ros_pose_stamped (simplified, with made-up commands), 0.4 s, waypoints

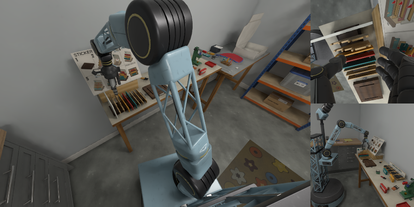R 681 304 1025, 1 1 -100, 100 3 1, 82, tips 0 -54 176, 30 51 178, 0 51 178, -30 51 178. Base. Camera 17 189 1524, 65 -18 -74, -27 -96 0
pose: {position: {x: 0.6808, y: 0.3039, z: 1.0251}, orientation: {x: 0.698, y: 0.716, z: 0.005, w: 0.001}}
gripper: {position: 0.0820}
thumb: {thumb_x: 0.0000, thumb_y: -0.0543, thumb_z: 0.1757}
index: {index_x: 0.0303, index_y: 0.0511, index_z: 0.1779}
middle: {middle_x: 0.0000, middle_y: 0.0511, middle_z: 0.1779}
ring: {ring_x: -0.0303, ring_y: 0.0511, ring_z: 0.1779}
base: {forward: 0.0000, left: 0.0000, turn_left: 0.000}

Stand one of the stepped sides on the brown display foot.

pose: {position: {x: 0.6779, y: 0.3048, z: 0.9662}, orientation: {x: 0.698, y: 0.716, z: 0.010, w: 0.003}}
thumb: {thumb_x: 0.0000, thumb_y: -0.0538, thumb_z: 0.1757}
index: {index_x: 0.0303, index_y: 0.0507, index_z: 0.1779}
middle: {middle_x: 0.0000, middle_y: 0.0507, middle_z: 0.1779}
ring: {ring_x: -0.0303, ring_y: 0.0507, ring_z: 0.1779}
